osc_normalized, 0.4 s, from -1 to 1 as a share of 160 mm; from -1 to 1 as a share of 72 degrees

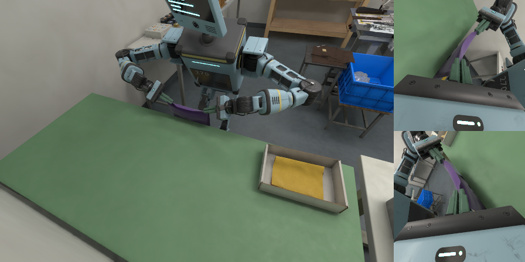R 429 -106 117, 0 90 -44, 76 -29 -59, 3. L 433 110 118, 1 -90 -44, -75 -30 59, 2. Base. Camera 1100 394 751, -60 -31 -73, -41 91 -5

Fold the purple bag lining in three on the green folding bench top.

[0.411, 0.008, -0.191, -0.074, 0.239, -0.135, 0.90, 0.411, 0.004, -0.195, 0.074, 0.235, 0.135, 0.91, 0.000, 0.000, 0.000]
